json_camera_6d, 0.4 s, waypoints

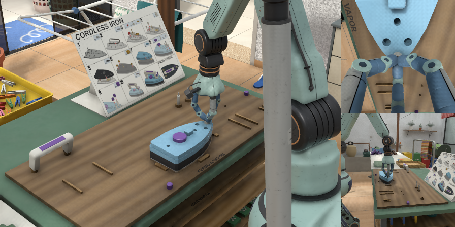R 112 9 1609, 0 86 51, -29 -49 82, 1, tips 0 -9 145, 6 3 144, -8 4 145. Base. Camera 912, 0 -86 -50
{"arm": {"position": [0.112, 0.009, 1.609], "rotation": [-0.958, 0.144, -0.249, -0.287, -0.493, 0.821], "gripper": 0.001, "thumb": [0.000, -0.009, 0.145], "index": [0.006, 0.003, 0.144], "middle": [-0.008, 0.004, 0.145]}, "base": [0.000, 0.000, 0.000]}

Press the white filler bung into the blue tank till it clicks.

{"arm": {"position": [0.113, 0.011, 1.608], "rotation": [-0.958, 0.145, -0.248, -0.288, -0.487, 0.825], "gripper": 0.000, "thumb": [0.000, -0.005, 0.144], "index": [0.002, 0.001, 0.143], "middle": [-0.003, 0.001, 0.143]}, "base": [0.000, 0.000, 0.000]}
